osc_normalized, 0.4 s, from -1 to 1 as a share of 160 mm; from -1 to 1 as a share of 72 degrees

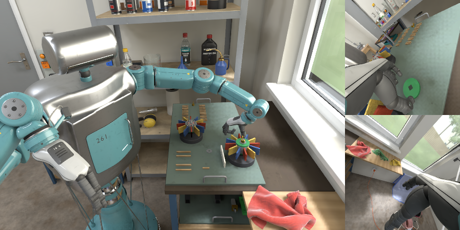R 390 -266 1139, 0 0 -100, 100 0 0, 96, tips 15 -12 123, 21 106 124, 4 106 125. L 462 478 848, 0 0 -100, 100 5 0, 42, tips 15 -7 119, 15 -86 119, 7 -43 74. Base. Camera 770 -412 1541, -52 68 -52, 81 58 -6

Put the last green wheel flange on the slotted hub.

[0.000, 0.000, 0.000, 0.000, 0.000, 0.000, -1.00, 0.000, 0.000, 0.000, 0.000, 0.000, 0.000, 0.000, 0.000, 0.000, 0.004, 0.003, -0.049, 0.000, 0.000, 0.000, 0.12, 0.000, 0.000, 0.000, 0.000, 0.000, 0.000, 0.000, 0.000, 0.000, 0.000, 0.000, 0.000]
